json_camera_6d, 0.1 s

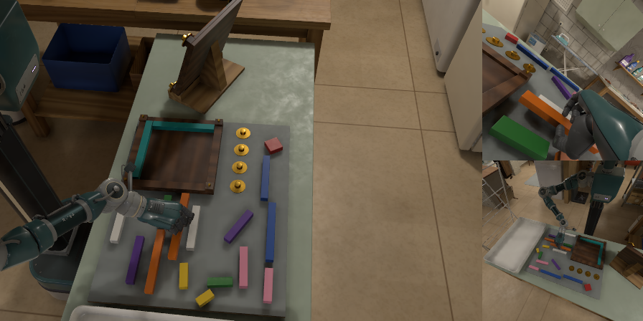R -166 176 1241, 29 58 76, 95 -11 -28, 9, tips 18 30 107, 18 62 108, 6 44 67, -10 40 59, -21 40 54. Base. Camera 1144, -1 -59 -81
{"arm": {"position": [-0.166, 0.176, 1.241], "rotation": [0.076, -0.808, 0.584, 0.954, -0.110, -0.278], "gripper": 0.009, "thumb": [0.018, 0.030, 0.107], "index": [0.018, 0.062, 0.108], "middle": [0.006, 0.044, 0.067], "ring": [-0.010, 0.040, 0.059], "little": [-0.021, 0.040, 0.054]}, "base": [0.000, 0.000, 0.000]}

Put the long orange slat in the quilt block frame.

{"arm": {"position": [-0.161, 0.138, 1.234], "rotation": [0.075, -0.804, 0.590, 0.955, -0.112, -0.274], "gripper": 0.000, "thumb": [0.019, 0.038, 0.102], "index": [0.020, 0.052, 0.103], "middle": [0.006, 0.044, 0.064], "ring": [-0.010, 0.040, 0.058], "little": [-0.021, 0.040, 0.053]}, "base": [0.000, 0.000, 0.000]}
